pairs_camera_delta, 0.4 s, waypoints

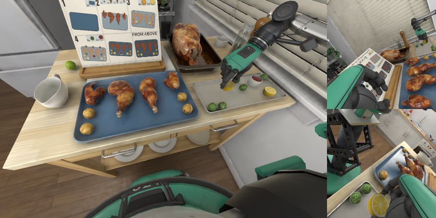R 255 -100 452, -2 57 82, -88 37 -28, 26, tips 15 18 124, 15 73 125, 7 45 63, -10 42 56, -22 41 51. L -455 -186 279, 40 44 80, -69 72 -5, 14, tips 15 -32 124, 24 -62 125, 6 -61 125, -10 -40 66, -22 -39 60. Base. Head -14 49. Camera 412, 2 -57 -82

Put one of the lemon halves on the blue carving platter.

R: position x=-99 y=+18 z=-25 rotation rx=+0.1 ry=-3.3 rz=-4.4 grip=-15 thumb thumb_x=+1 thumb_y=+17 thumb_z=-3 index index_x=+2 index_y=-18 index_z=-4 middle middle_x=+0 middle_y=+0 middle_z=+0 ring ring_x=-1 ring_y=+2 ring_z=-1 little little_x=+1 little_y=-1 little_z=+0 | L: position x=+0 y=+0 z=+0 grip=+1 thumb thumb_x=+0 thumb_y=+1 thumb_z=+0 index index_x=+0 index_y=+0 index_z=+0 middle middle_x=+0 middle_y=+0 middle_z=+0 ring ring_x=+0 ring_y=+0 ring_z=+0 little little_x=+0 little_y=+0 little_z=+0 | base forward=+0 left=+0 turn_left=+0.0
